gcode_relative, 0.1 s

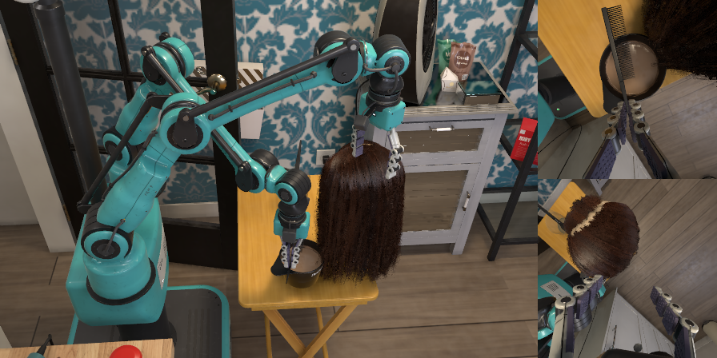R 640 -161 452, 0 0 -100, 56 -83 0, 87. L 463 -149 122, 0 0 -100, 97 -26 0, 5. Camera 347 -1097 1209, 5 76 -65, 100 -7 0

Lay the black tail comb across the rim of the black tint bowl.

T2 G91 G1 X-0.4 Y0.1 Z-3.0 A0.0 B0.0 C0.0 S0.0
